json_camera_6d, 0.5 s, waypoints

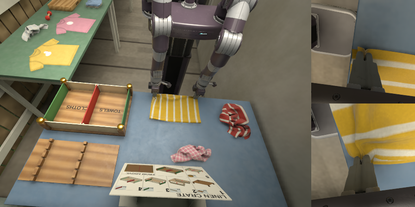R -7 -64 1030, -6 55 84, -6 83 -55, 3. L 289 -47 1039, -6 55 83, -7 83 -55, 2. Base. Camera 1644, 6 -55 -83
{"right": {"position": [-0.007, -0.064, 1.030], "rotation": [0.997, 0.079, 0.019, -0.056, 0.835, -0.548], "gripper": 0.003}, "left": {"position": [0.289, -0.047, 1.039], "rotation": [0.996, 0.093, 0.015, -0.069, 0.832, -0.551], "gripper": 0.002}, "base": [0.000, 0.000, 0.000]}

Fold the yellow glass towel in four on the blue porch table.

{"right": {"position": [-0.007, -0.064, 1.030], "rotation": [0.995, 0.093, 0.024, -0.065, 0.834, -0.548], "gripper": 0.040}, "left": {"position": [0.289, -0.047, 1.039], "rotation": [0.996, 0.090, 0.020, -0.064, 0.827, -0.559], "gripper": 0.039}, "base": [0.000, 0.000, 0.001]}
